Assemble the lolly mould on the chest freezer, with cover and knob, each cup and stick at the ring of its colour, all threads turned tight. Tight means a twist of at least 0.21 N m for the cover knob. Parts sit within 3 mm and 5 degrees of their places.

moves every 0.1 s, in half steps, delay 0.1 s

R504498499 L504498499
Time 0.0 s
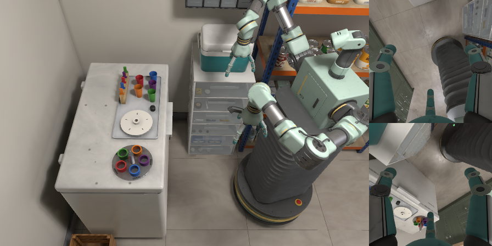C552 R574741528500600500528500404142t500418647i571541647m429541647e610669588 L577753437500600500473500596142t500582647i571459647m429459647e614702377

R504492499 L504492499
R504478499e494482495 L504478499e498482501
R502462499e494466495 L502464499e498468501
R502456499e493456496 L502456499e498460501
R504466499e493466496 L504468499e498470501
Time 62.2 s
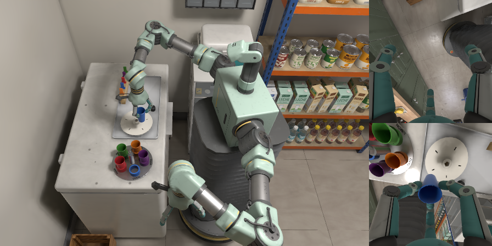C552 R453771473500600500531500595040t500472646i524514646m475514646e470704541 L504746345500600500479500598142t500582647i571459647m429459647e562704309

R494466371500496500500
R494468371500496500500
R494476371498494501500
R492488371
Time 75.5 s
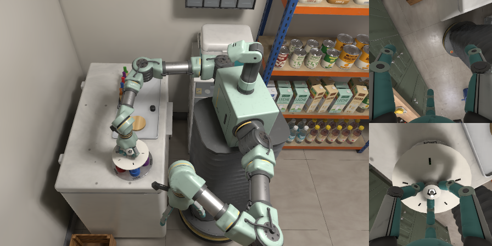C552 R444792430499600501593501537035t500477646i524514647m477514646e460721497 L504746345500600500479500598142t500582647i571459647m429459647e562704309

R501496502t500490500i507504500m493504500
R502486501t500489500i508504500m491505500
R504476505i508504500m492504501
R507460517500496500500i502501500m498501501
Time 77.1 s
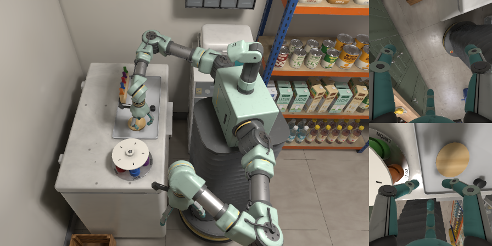C552 R454791476499600500553500585054t500465646i531518647m470518647e468715541 L504746345500600500479500598142t500582647i571459647m429459647e562704309

R523526602500454500500
R524528603500454500500
R524528605500452500500
R526530609502454499500
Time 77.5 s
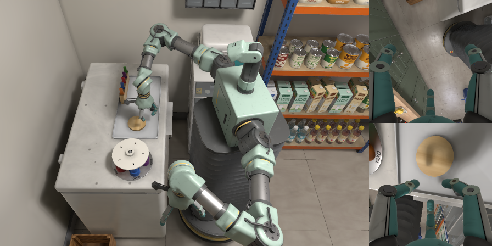C552 R458797494499600500527500596054t500465646i531518647m470518647e477717556 L504746346500600500479500598142t500582647i571459647m429459647e562704309

R526530611500454500500
R525528601500456500500
R523524585500460500500
R514522556502474499500
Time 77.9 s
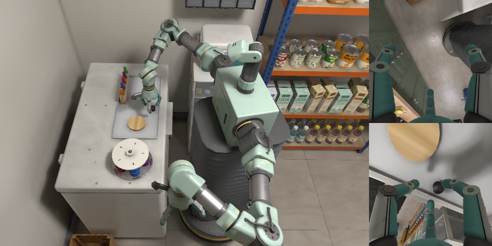C552 R463802512500600499499501600054t500465646i531518647m470518647e490719571 L504746346500600500479500598142t500582647i571459647m429459647e562704309

R508520529502486499500
R503514510
hold
hold
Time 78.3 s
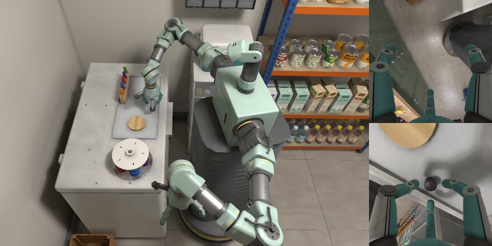C552 R464806518500600500489500599054t500465646i531518647m470518647e495720575 L504746346500600500479500598142t500582647i571459647m429459647e562704309

hold
hold
R502508499t500504500i496498500m504497500
R500518500
R500526500t500504500i496498500m504497500
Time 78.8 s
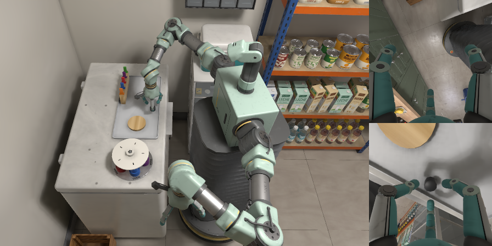C552 R464806518500600500490500599053t500466646i530517647m470517647e495720575 L504746346500600500479500598142t500582647i571459647m429459647e562704309

R500526500t500504500i496497500m504497500
R502520499t500504500i496497500m504498500
R502514499t500504500i496497500m505498500
R502508499t500504500i496498500m505498500
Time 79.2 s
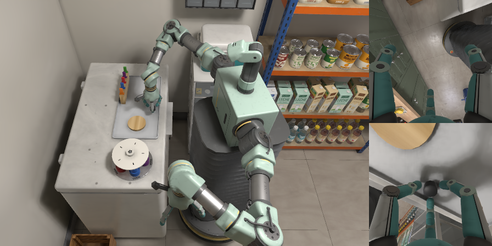C552 R464811518500600500490500599041t500472646i525514647m475514647e493722574 L504746346500600500479500598142t500582647i571459647m429459647e562704309

Rt500504500i496498500m504497500
Rt500504500i496498500m504497500
Rt500504500i496498500m504497500
Rt500502500i496498500m502499500
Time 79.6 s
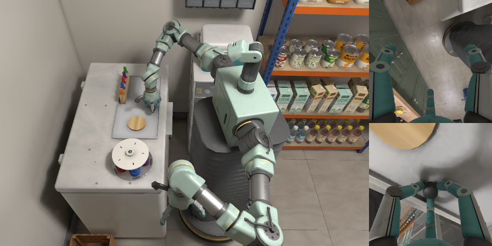C552 R464812518500600500490500599031t500476646i520512647m480511647e493723574 L504746346500600500479500598142t500582647i571459647m429459647e562704309

Rt500505498i493496497m507496497
R502500501t500511495i486492492m515492492
R502496501t500516492i480488488m521488487
R502482499t500515493i481489489m520489488
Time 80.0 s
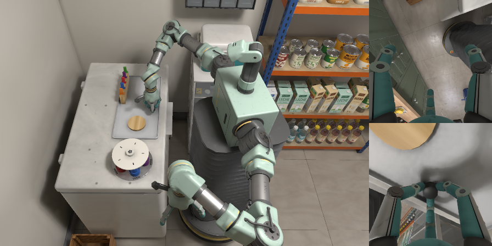C552 R464812518500600500490500599026t500478646i518510646m482510646e493723574 L504746346500600500479500598142t500582647i571459647m429459647e562704309

R500464494498496501500m519489489
R495452470498490501500m518489490
R489448441500482500500
R482452411500476500500
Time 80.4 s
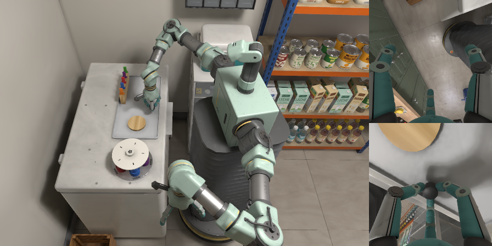C552 R463807515500600499486501599026t500479646i518510646m483510646e493721574 L504746346500600500479500598142t500582647i571459647m429459647e562704309

R478456396500472500500e424468418
R476460388500470500500
R477462386500466500500
R477462386500466500500
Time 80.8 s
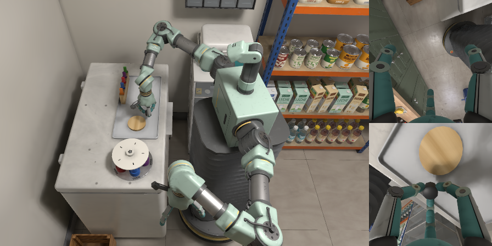C552 R459800497500600500469500595026t500479646i518510646m483510646e481716561 L504746345500600500479500598142t500582647i571459647m429459647e562705309

R479464385500464500500
R477466386498464501500
R477466386498464501500
R477466386498464501500
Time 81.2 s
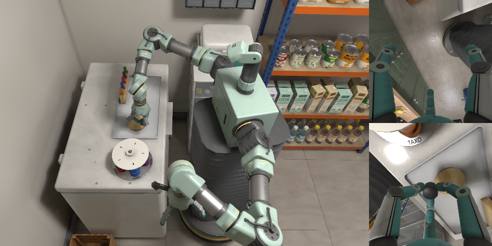C552 R454794476500600500449500586026t500479646i518510646m483510646e470712543 L504746345500600500479500598142t500582647i571459647m429459647e562705309

R477466386500464500500
R477466386500464500500
R477466386498466501500
R478466388498468501500
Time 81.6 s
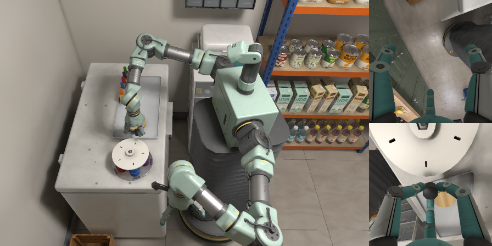C552 R449788455500600500431500572026t500479646i518510646m483510646e464708523 L504746345500600500479500598142t500582647i571459647m429459647e562705309

R478468390499470502500
R480470402499472502500
R485476419498476501500
R489490449498482501500
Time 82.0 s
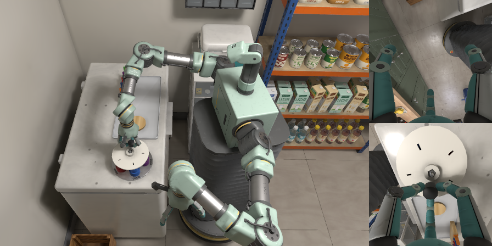C552 R445783435500600500419500559026t500479646i518510646m483510646e462706504 L504746345500600500479500598142t500582647i571459647m429459647e562705309

R495504476
R499510496
hold
Rt500515493i482488489
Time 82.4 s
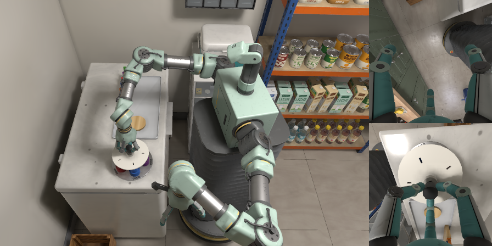C552 R444783430500600499416500554026t500479646i518510646m483510646e462706497 L504746345500600500479500598142t500582647i571459647m429459647e562705309

hold
R502496501
hold
R503500503
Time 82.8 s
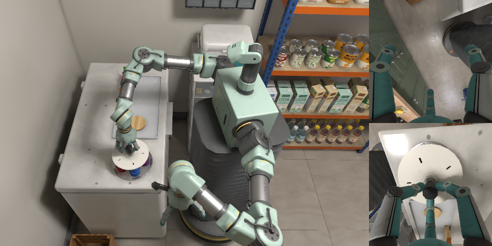C552 R444783430500600499416500554025t500478646i518510646m483510645e462706497 L504746345500600500479500598142t500582647i571459647m429459647e562705309

R503504503
R504508505
R501508504
R501508504m517489491
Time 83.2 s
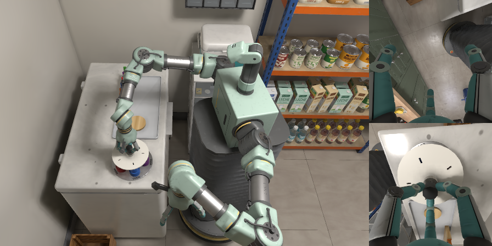C552 R444784430500600499416500554025t500478646i518510646m483510645e462707497 L504746345500600500479500598142t500582647i571459647m429459647e562705309

R501508502
R503506503502500499500
R503504503
R503502503
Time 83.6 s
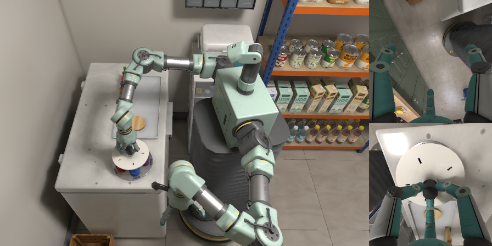C552 R444786431500600500416500554025t500478646i518510646m482509646e462708497 L504746345500600500479500598142t500582647i571459647m429459647e562705309

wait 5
R503496503
hold
hold
R503500503t500522488i475484483m526485483
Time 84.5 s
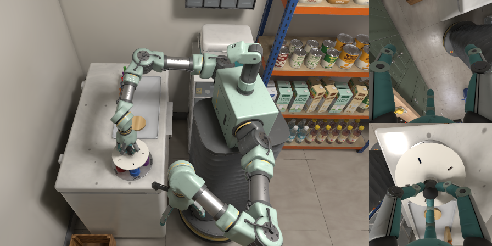C552 R444787431500600500416500554026t500479646i518510646m482510646e462708497 L504746345500600500479500598142t500582647i571459647m429459647e562705309

R503502503500502500500t500523487i473483481m528484481
R503502503500514500500t500523487
R503502503500532500500t500524487i471482480m528483480
R503500503500558500500t500524486i470481478m529482479
R503500503500580500500t500525486m530481478
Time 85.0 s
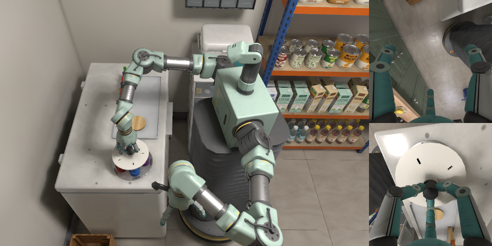C552 R444787431500600500420500560024t500480645i518510645m483510646e461709497 L504746345500600500479500598142t500582647i571459647m429459647e562705309

R503500503500606500500
R503500503500624500500
R503500503500636500500
R501500504500638500500m529482479
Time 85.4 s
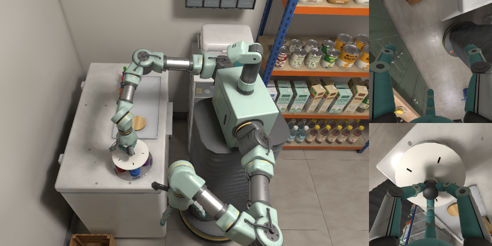C552 R444787431500600500466500594024t500480645i518510645m484510645e461710497 L504746345500600500479500598142t500582647i571459647m429459647e562705309

R501500504500638500500
R501500504500638500500
R501500504500640500500
R501500504500640500500
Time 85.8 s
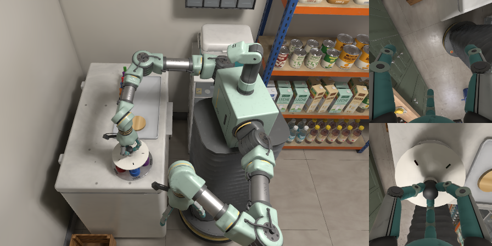C552 R444787430500600500548500588024t500479645i518510645m483510646e461713498 L504746345500600500479500598142t500582647i571459647m429459647e562705309

R502500506500640500500e497530497
R502500506500638500500
R502500506500640500500
R502500506500640500500
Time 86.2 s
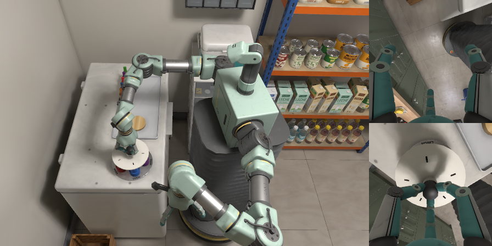C552 R444787430499600500598501522024t500479645i518510645m483509646e460717499 L504746345500600500479500598142t500582647i571459647m429459647e562705309

R502500506499640498500
R502500506499638498500
R502500506500638500500
R504500505500640500500
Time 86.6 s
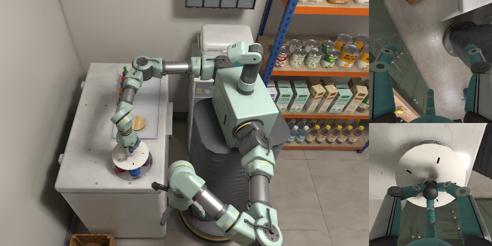C552 R444787430500600500581500441024t500480645i517510645m483510646e460722499 L504746345500600500479500598142t500582647i571459647m429459647e562705309

R504500505500640500500
R504500505500636500500
R504500505500624500500e503538495
R504500505500606500500
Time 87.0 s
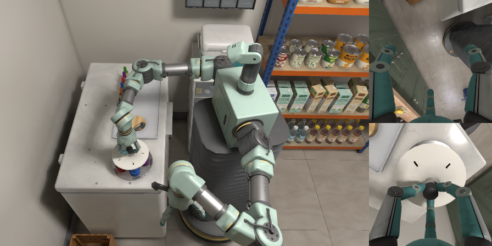C552 R444787430500600500509500400024t500480645i518511645m483510646e460726499 L504746345500600500479500598142t500582647i571459647m429459647e562705309

R504500505500582500500
R504500505500560500500
R504500505500534500500
hold
